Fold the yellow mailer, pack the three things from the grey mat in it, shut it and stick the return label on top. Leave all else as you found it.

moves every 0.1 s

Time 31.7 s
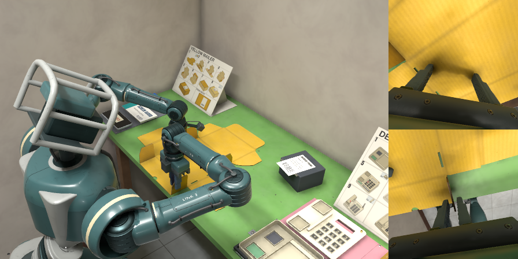C535 R482740509500600499561499421017e527684448 L486747557500600500484500401084e415681581

R501500501500500500496
hold
R502501501500500501497
hold
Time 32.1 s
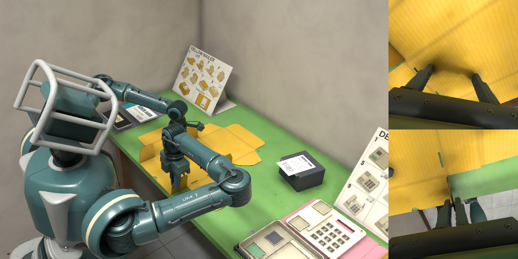C535 R482740509500600499561499421010e527684448 L486747557500600500484500401084e415681581

R501501501499500500497
hold
R501500500500500500497
hold
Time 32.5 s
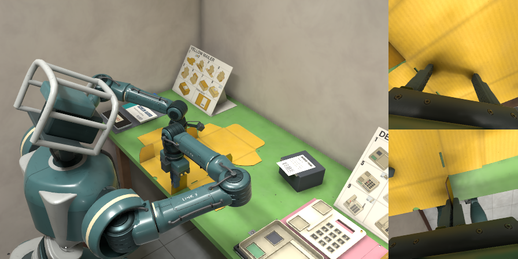C535 R482740509500600499561500421002e527684448 L486747557500600500484500401084e415681581

R502500500498500501500
R503497502494500506500
R504494504490500511500
R506493505488500515506
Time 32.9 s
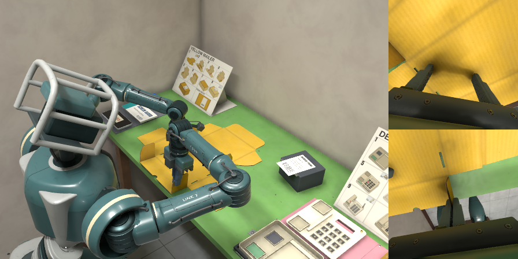C535 R483738510491599492561499421002e527685449 L486747557500600500484500401084e415681581

R507493506488500515500e497505509
R511492508488500515500e496505511
R514492510489500514500e495504512
R517493512494501509500e496503509
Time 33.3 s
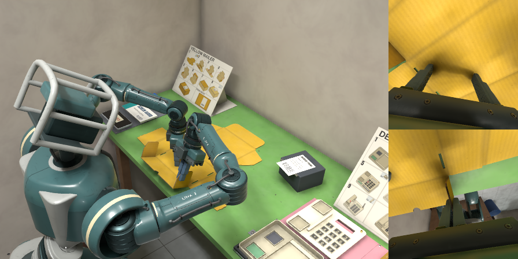C535 R487735513468591473562499421003e525688454 L486747557500600500485500401084e415681581

R519495514
R520498516
R520501517
R520505517
